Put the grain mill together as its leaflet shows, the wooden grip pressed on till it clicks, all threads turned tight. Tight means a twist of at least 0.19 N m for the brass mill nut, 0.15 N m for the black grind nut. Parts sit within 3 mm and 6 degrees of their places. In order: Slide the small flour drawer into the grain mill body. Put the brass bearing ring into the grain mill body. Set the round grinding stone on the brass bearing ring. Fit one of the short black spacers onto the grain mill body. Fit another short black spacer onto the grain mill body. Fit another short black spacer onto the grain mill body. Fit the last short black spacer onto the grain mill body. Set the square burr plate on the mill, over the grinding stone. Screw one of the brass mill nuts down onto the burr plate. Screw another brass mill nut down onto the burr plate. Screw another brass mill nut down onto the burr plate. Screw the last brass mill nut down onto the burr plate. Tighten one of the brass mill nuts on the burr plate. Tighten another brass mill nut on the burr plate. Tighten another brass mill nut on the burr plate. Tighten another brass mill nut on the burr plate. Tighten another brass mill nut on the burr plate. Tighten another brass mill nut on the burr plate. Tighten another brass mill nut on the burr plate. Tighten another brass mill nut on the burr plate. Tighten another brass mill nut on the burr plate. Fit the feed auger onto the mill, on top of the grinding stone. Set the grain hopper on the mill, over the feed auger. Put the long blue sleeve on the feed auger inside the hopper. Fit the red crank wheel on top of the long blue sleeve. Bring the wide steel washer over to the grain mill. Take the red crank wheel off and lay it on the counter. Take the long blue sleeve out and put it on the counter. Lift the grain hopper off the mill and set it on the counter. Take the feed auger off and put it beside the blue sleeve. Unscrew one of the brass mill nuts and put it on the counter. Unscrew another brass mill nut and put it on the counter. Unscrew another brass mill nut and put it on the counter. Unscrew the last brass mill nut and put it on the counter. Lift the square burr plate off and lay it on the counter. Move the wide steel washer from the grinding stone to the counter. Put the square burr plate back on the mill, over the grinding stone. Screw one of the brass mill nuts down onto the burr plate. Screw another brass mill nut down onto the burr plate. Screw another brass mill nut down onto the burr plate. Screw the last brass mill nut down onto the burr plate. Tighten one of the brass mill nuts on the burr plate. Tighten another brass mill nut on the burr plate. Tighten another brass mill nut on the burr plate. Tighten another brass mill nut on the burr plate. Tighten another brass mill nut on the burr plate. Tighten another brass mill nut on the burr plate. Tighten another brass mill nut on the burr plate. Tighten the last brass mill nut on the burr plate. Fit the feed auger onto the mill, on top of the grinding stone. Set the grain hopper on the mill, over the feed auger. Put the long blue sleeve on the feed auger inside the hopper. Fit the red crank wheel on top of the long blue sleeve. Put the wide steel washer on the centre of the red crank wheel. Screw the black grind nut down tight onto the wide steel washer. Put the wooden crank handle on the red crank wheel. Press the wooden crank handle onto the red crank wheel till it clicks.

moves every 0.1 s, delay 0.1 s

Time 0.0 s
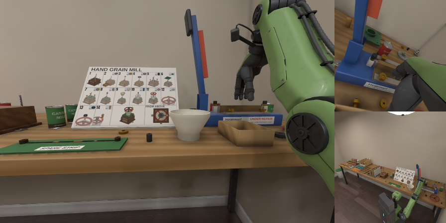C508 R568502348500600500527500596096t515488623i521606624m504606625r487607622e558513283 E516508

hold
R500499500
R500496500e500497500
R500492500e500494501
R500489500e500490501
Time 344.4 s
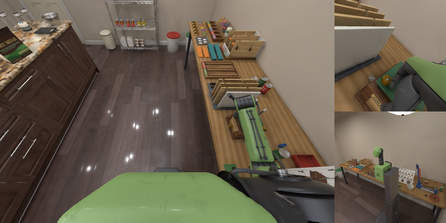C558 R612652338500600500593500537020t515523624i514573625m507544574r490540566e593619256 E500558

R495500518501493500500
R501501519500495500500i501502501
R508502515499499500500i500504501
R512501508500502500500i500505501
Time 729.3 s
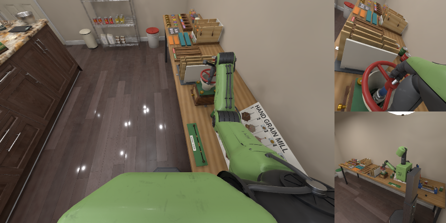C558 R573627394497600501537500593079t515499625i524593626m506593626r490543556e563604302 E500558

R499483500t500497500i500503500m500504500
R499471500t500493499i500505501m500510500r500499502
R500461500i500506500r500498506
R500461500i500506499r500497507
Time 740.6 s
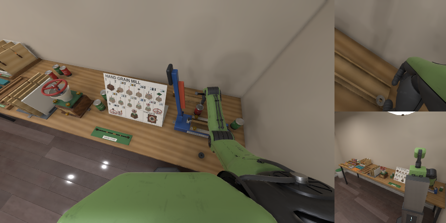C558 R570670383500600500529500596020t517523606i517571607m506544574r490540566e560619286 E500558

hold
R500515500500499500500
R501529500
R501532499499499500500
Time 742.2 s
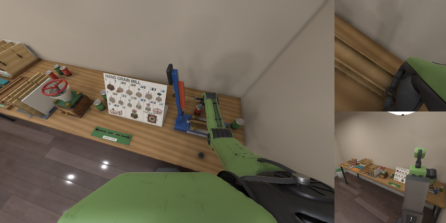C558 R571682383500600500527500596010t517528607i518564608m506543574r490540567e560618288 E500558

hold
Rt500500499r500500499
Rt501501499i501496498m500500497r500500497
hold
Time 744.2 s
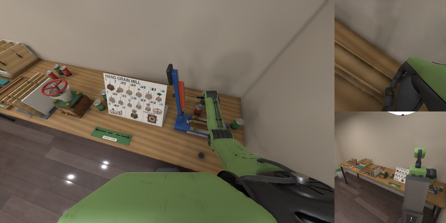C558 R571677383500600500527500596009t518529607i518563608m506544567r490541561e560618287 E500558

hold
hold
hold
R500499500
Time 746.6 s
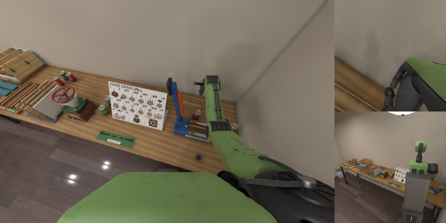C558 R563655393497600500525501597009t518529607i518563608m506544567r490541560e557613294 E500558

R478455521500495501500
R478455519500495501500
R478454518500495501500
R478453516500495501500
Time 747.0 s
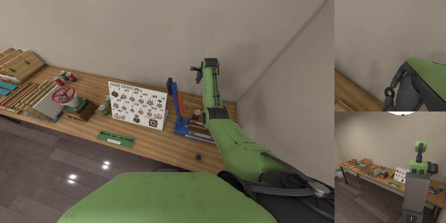C558 R554636401496600499518502598009t517529607i518563608m506544567r490541560e553603305 E500558

R478453513500495501500
R478452511501495501500
R478451509501494500500
R478451507500494500500
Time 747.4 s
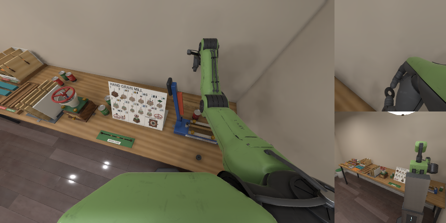C558 R545616407495600499510501599009t517529607i518563608m506544567r490541560e548591312 E500558

R478451505500494500500
R479451503500494500500
R479450502500494499500
R479450499500494499500
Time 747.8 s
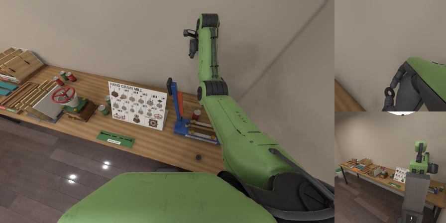C558 R535593409496600499500501600009t517529607i518563608m506544567r490541560e543575319 E500558

R479450497501494499500
R480450495501493498500
R481451493501493498500
R482455492500494498500
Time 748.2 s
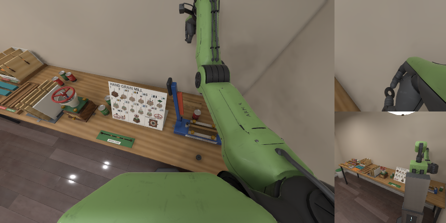C558 R527572407498600500491500600009t517529607i518563608m506544567r490541560e538562321 E500558

R485462492500495499500
R491478495
R496493498500499500500
hold
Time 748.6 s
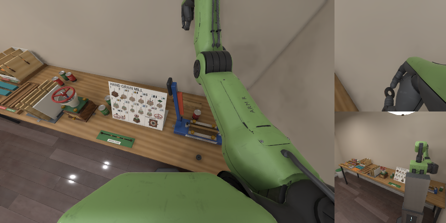C558 R523562405500600500487500599009t517529607i518563608m506544567r490541560e536555322 E500558

hold
hold
hold
hold
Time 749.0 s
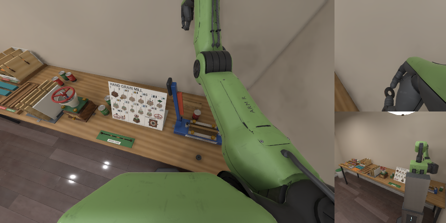C558 R523562404500600500486500599009t517529607i518563608m506544567r490541560e536555322 E500558

hold
hold
B500500502
B500500507
B500500516
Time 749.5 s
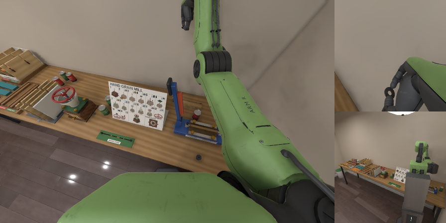C558 R523562405500600500487500599009t517529607i518563608m506544567r490541560e536555322 E500558

B500500527
R498500500 B500500536
R497500500 B500500543
B500500550
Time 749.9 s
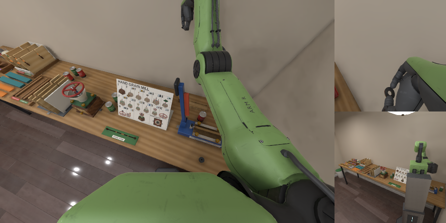C558 R522562404500600500486500599009t517529607i518563608m506544567r490541560e537555321 E500558

R499500500 B500500558
B500500564
B500500569
R498499500 B500500574
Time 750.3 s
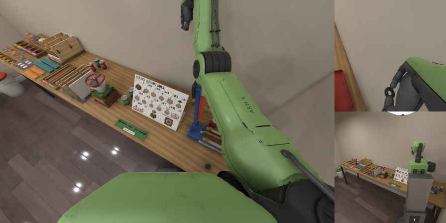C558 R522562404500600500486500599009t517529607i518563608m506544567r490541560e538555321 E500558

B500500579
B500500582
B500500584
B500500585
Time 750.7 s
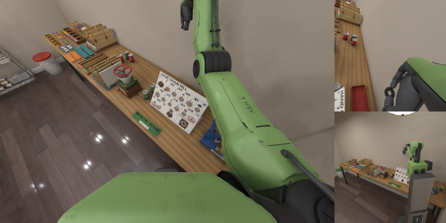C558 R522562404500600500486500599009t517529607i518563608m506544567r490541560e539555321 E500558

B500500585
B500500584
B500500583
B500500580
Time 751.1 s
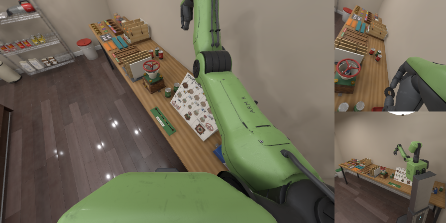C558 R522562404500600500486500599009t517529607i518563608m506544567r490541560e536555322 E500558

B500500576
B500500571
B500500566
B500500560
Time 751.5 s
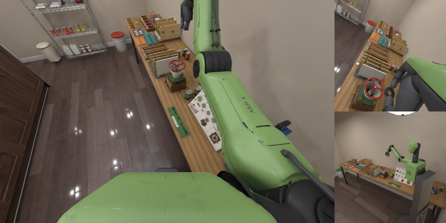C558 R522562404500600500486500599009t517529607i518563608m506544567r490541560e538555321 E500558

R501500500 B500500553
B500500545
B500500537
R501500499 B500500529
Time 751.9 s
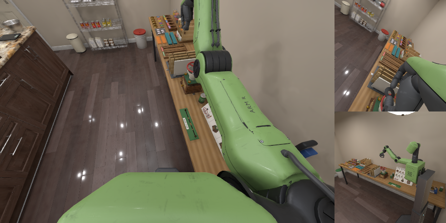C558 R522562405500600500486500599009t517529607i518563608m506544567r490541560e537555321 E500558

B500500521
R501500499 B500500512
R502500499 B503500502
B512500492
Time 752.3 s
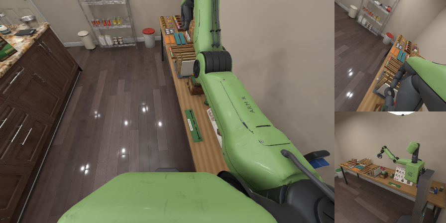C558 R523562404500600500486500599009t517529607i518563608m506544567r490541560e536555322 E500558

B526500483
R500502504 B540499475
B552499469
R501504507 B559498465
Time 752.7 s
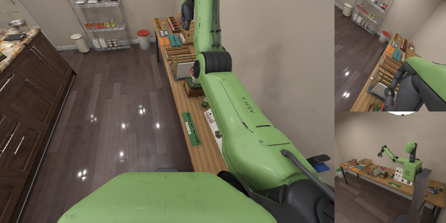C558 R523561405500600500487500599009t517529607i518563608m506544567r490541560e535555321 E500558

B563498464
B562498464
B557498468
B548499471
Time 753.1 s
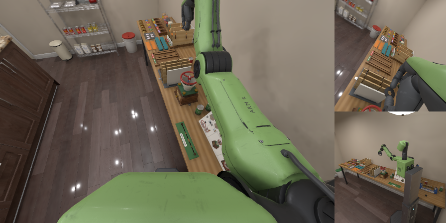C558 R523562404500600500487500599009t517529607i518563608m506544567r490541560e535555319 E500558

B536499479
R499498497 B522499487
R498497495
hold
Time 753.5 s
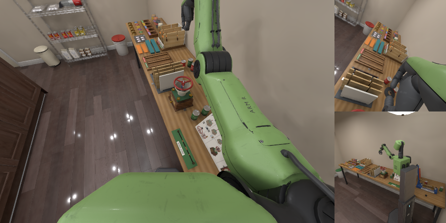C558 R523562404500600499487501599009t517529607i518563608m506544567r490541560e536555320 E500558

hold
hold
hold
hold
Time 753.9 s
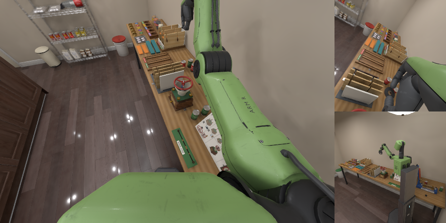C558 R523561404500600500486500599009t517529607i518563608m506544567r490541560e536555322 E500558

hold
hold
hold
hold
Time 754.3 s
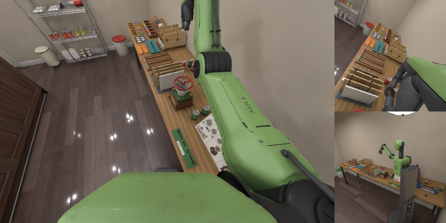C558 R523562404500600500486500599009t517529607i518563608m506544567r490541560e536555322 E500558

R502516503500501501500
R505533505500503502500
R508545504499504502500
R509547503500504502500
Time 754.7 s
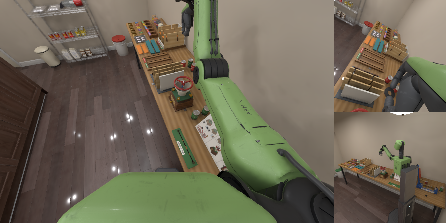C558 R524570405498600500489500599009t517529607i518563608m506544567r490541560e537560321 E500558

R509550500500504502500
R509550499500504502500
R509550497500504502500t500501499
R510550495500505502500
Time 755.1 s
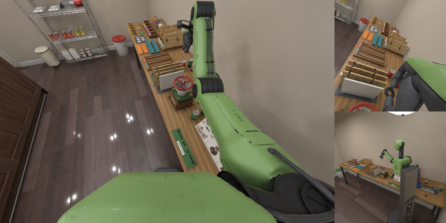C558 R528591406495600500495500600009t517529607i518563608m506544567r490541560e538576319 E500558

R510550493500504502500r500500501
R509549493500503501500
R506550494500502501500
R503550496500502501500
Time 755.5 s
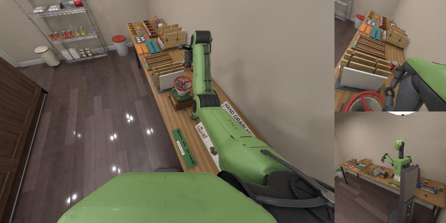C558 R531612403493600500500500600009t518529607i518563608m506544567r490541560e541591312 E500558

R502548498
R501545499
R500537500
R500528500
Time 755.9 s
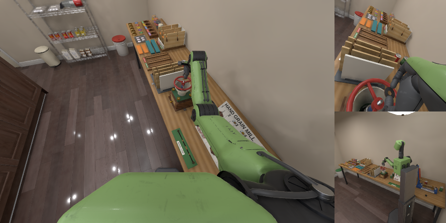C558 R532632402492600500502500600009t518529607i518563608m506544567r490541560e541599307 E500558

R500515500
hold
hold
hold
hold
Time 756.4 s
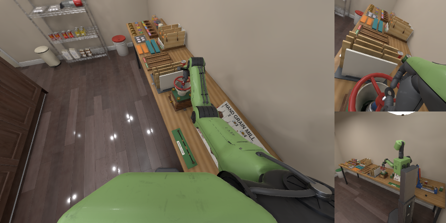C558 R532638402492600500502500600009t518529607i518563608m506544567r490541561e541601306 E500558

R501505500500500500500
R501509500
R500512500
R500510500
R500510500
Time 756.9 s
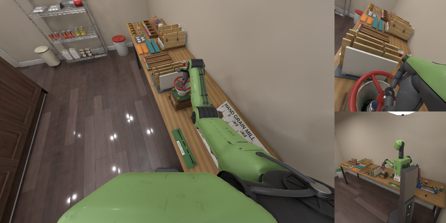C558 R532641402493600500502500600009t518529607i518563608m506544567r490541561e542602305 E500558

R500510500
R500507500t500501500m500500501
R500504501i500499500
Rt500502500
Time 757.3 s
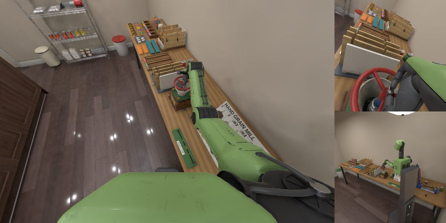C558 R532644402493600500502500600006t518530606i519560607m506544568r490541561e542602306 E500558

Rt500502500i499502501m500500506r500499505
Rm500500503
Rm500500502
Rm500500502r500500502
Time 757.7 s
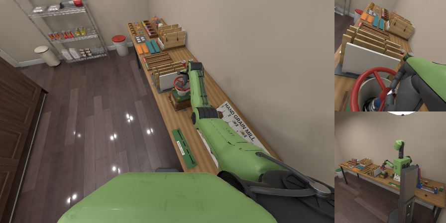C558 R532645402493600500502500600005t518532606i518561607m506543572r490540564e542602305 E500558

hold
hold
hold
R500492499
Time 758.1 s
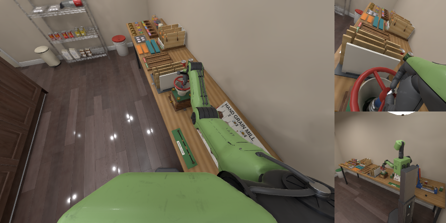C558 R532644402493600500502500600005t518533606i518562608m507543574r490540566e542602305 E500558

R500485500
R500483500
R500485500
R499491500
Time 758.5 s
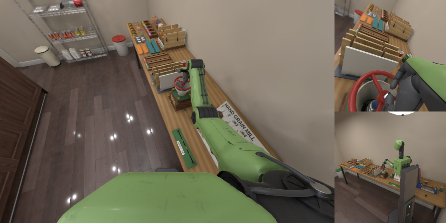C558 R532640402493600500502500600005t518533606i518562608m506543574r490540566e542602306 E500558

hold
R500500500
hold
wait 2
R500505500
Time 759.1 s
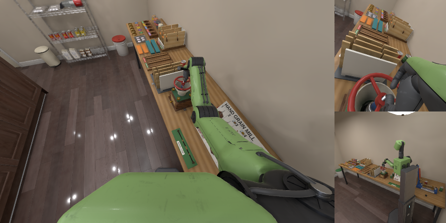C558 R532637402492600500502500600005t518533606i518562608m506543574r490540566e541601306 E500558

R500510500
R501512500
R501511501
R500510500
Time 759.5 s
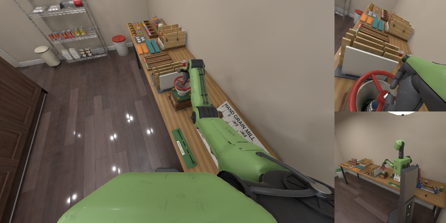C558 R532642402493600500502500600005t518533606i518562608m506543574r490540566e542602305 E500558

R500510500
hold
R500502500
hold
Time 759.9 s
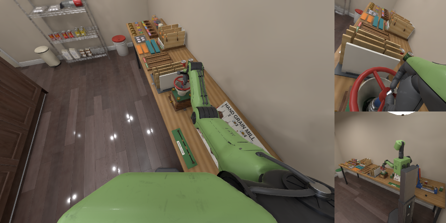C558 R532644402493600500502500600005t518533606i518562608m507543574r490540566e542602305 E500558

hold
R500499500500500500500t499491500i499508500
Rt499491501i499509500
R500498500
R500495500t500497500
R500486500
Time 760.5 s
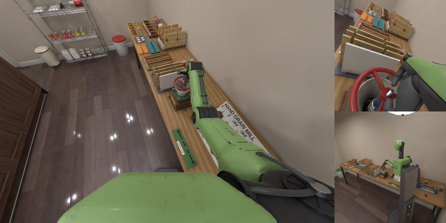C558 R532644402493600500502500600017t517524607i517570608m506543574r490540566e542602305 E500558

R500476500
R500467500
R499466500
R499478500
